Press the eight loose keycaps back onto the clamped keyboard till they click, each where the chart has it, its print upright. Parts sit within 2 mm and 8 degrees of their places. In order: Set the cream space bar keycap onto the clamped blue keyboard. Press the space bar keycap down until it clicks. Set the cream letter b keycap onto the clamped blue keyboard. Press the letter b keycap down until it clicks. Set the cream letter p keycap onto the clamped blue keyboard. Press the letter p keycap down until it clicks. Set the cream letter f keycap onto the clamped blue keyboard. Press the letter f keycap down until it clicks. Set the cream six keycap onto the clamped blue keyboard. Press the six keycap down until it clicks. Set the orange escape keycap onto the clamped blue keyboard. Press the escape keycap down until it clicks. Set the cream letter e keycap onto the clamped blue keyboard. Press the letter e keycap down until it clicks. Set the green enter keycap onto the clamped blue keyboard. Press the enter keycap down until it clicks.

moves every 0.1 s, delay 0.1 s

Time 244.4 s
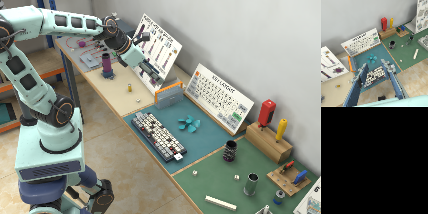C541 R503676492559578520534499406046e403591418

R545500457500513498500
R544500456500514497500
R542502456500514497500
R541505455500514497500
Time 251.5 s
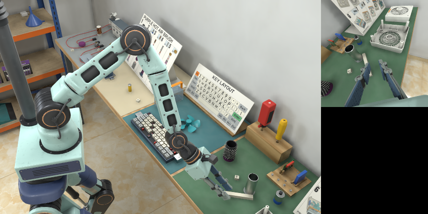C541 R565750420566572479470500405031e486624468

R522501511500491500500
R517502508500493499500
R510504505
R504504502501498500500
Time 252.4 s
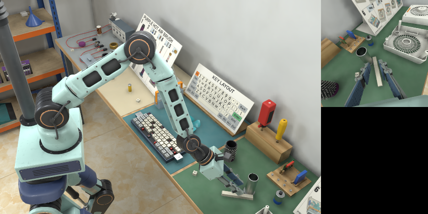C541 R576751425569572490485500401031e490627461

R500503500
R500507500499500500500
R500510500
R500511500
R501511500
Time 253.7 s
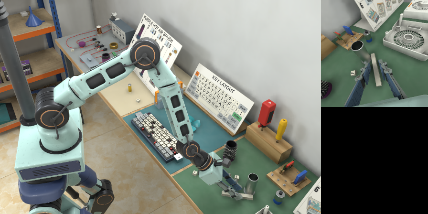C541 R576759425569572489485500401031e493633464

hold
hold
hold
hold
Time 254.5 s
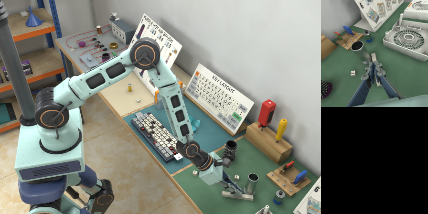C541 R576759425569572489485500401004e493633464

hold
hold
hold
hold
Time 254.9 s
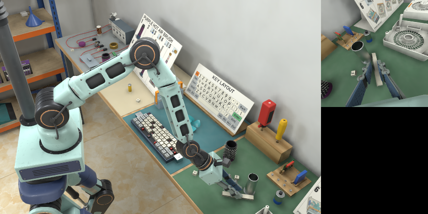C541 R576759425569572489485500401028e493633464

R500500500
R500499500
R500495500
R500490500
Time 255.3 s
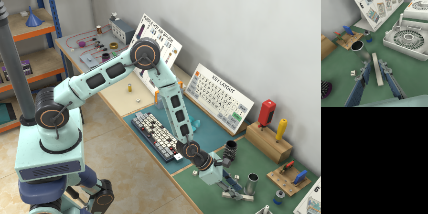C541 R576759425569572489485500401032e493633464

R500487500
R500486500
R500489500
R500492500
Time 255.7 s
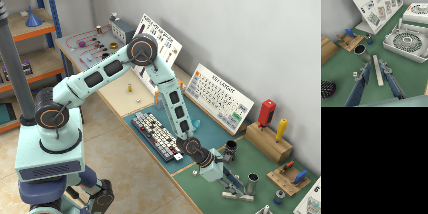C541 R576754425569572489485500401032e491629463

R500496500
hold
hold
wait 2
R500504499
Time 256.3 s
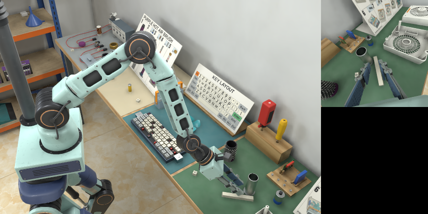C541 R576751425569572489485500401032e490627462

R500508497
R500511497500501500500
R500511498e506508497
R500511499e505508497
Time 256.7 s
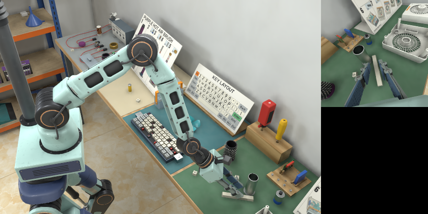C541 R576755424568572489484500401032e491630463

R500511498e505509499
R500509499e504507500
R500505500e502503501
Re501503501
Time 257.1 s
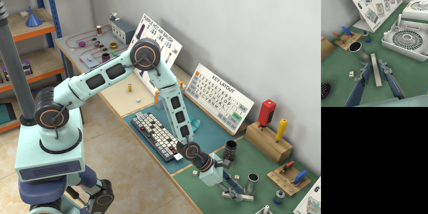C541 R576759424569572488484500401032e493633462

hold
R500500500
R500500500500500500476
hold
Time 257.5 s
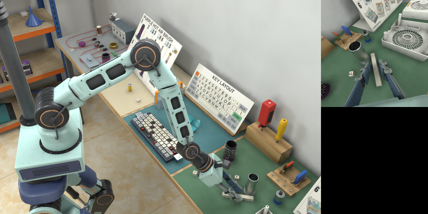C541 R576759424569572488484500401032e494634462

hold
hold
hold
hold
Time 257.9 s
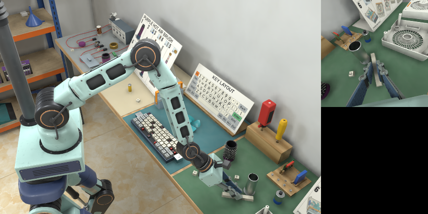C541 R576759424569572488484500401014e494634462

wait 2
R500496500
R500491500
R500482500
R500472499
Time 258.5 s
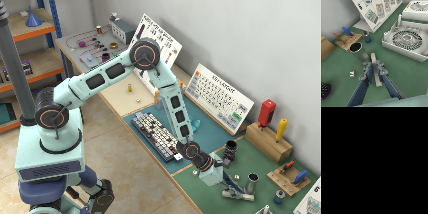C541 R576758424569572488484500401014e493632462

R499460500
R497451501501501500500
R488450509501503500500
R478456520500506500500
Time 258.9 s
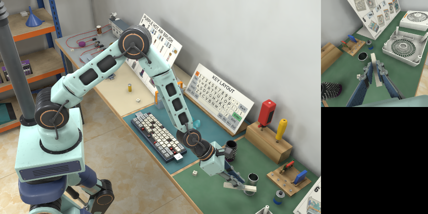C541 R576741424569572488483500401014e484619459

R467474531500509501500
R460491538500511501500
R457500539500512500500
R455501541499513500500
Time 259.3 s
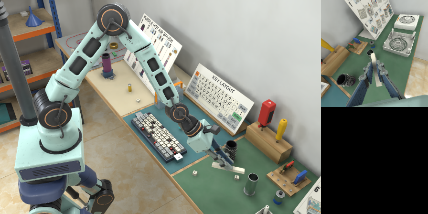C541 R563729436566572481472501404014e468608474

R455501540499513500500
R456501540499513500500
R456501540500512500500
R455500542500513500500
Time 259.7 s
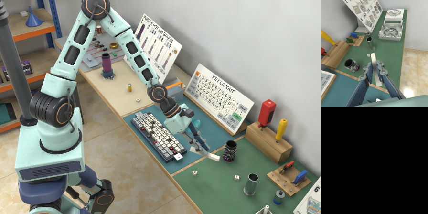C541 R543729452562572469455500411014e448612502

R454500542499513500500
R453501544499513501500e426537540
R453501543499513501500e429538529
R453500543500513500500e434535518
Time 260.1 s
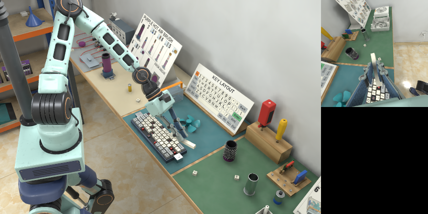C541 R523728470555572458439500421014e418624520

R454500542500513500500e442533510
R455500542500513500500
R457506540499512501500
R459515538499512501500
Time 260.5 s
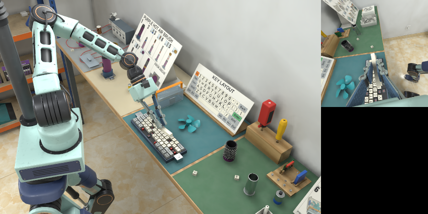C541 R502728488546572448425501434014e392637525

R471527527500509500500e485528507
R487537513e497526509
R497537504e505521509
R500529501e506516507
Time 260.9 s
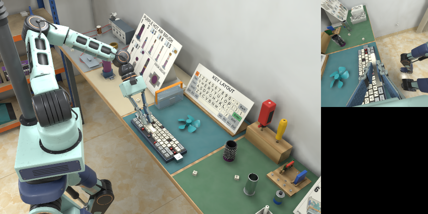C541 R490739499540571442418500443014e385649527

R500519501e504510504
R500512500
R500506500
hold
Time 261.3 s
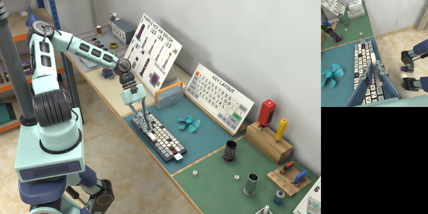C541 R490748499539572443418500443014e386654529

hold
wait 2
R502503501
R504506501499500501500
R504508500
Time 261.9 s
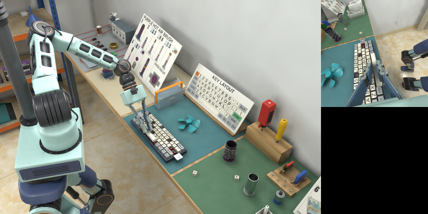C541 R490749499539572443418500443014e387655530

R502508500
R501507500
R501505500
hold
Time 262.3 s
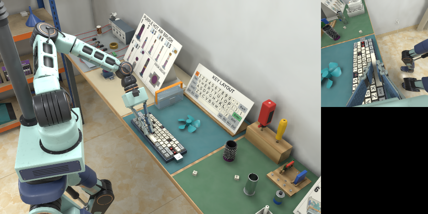C541 R491753499539572442418499443014e389657531

R500501500500500500510
hold
hold
hold
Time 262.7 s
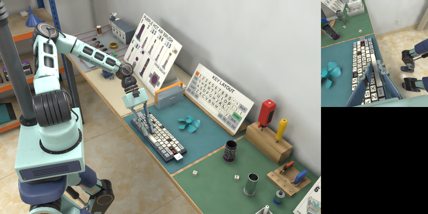C541 R491753499539572442418499443023e389658531

R500499500
R500498500
R500496500
R500496500
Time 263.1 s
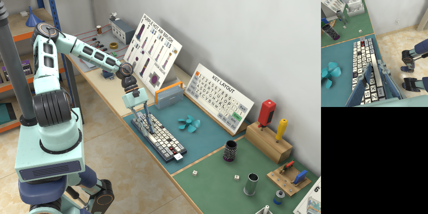C541 R491753499539572442418499443024e389657531

R500497500
hold
hold
hold
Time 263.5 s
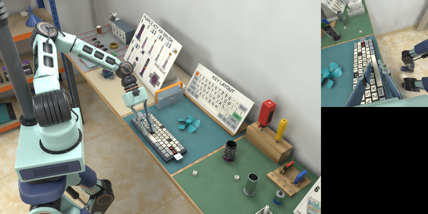C541 R491752499539572442418499443024e389656531

R500501500500500500483
R500502499
R500503499
hold
R500503501
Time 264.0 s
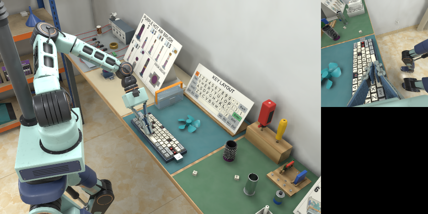C541 R491753499539572442418499443004e389657531

R500504501
R500504500
R500505500
R500506500
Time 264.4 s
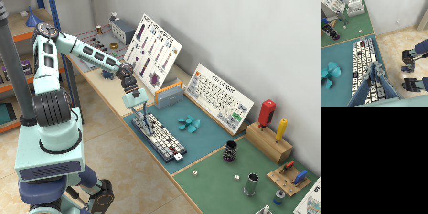C541 R491753499539572442418499443002e389657531

hold
R499507500e500505501
R499508500e499505501
Re501503501
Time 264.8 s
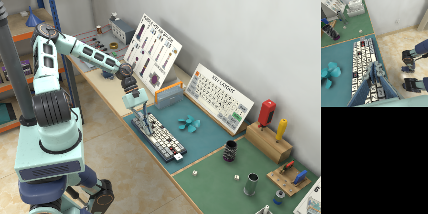C541 R491754499539571442418499443002e389658531

hold
hold
R500502499501500502500
R502495497502498503526
R507487491503492505500
